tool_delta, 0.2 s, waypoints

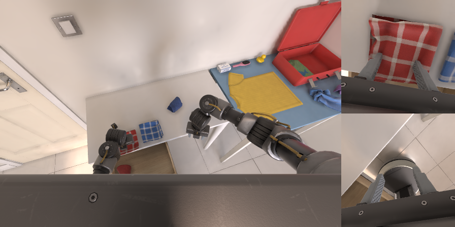R 144 793 309, 6 100 -2, 97 -6 -25, 60. L -259 849 283, -5 99 16, 95 0 30, 66. Base. Head 0 60. Camera 1625, 0 87 50, 100 0 0

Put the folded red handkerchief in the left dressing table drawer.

R500500500 L490499501500499500500
